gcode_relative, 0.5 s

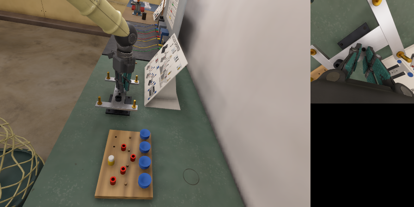R 771 55 957, -1 -1 -100, 82 57 -1, 16. Camera 762 -584 1390, 21 75 -62, 98 -13 17

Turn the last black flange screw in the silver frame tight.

G91 G1 X5.6 Y10.2 Z-0.1 A0.7 B-0.2 C53.6 S15.8
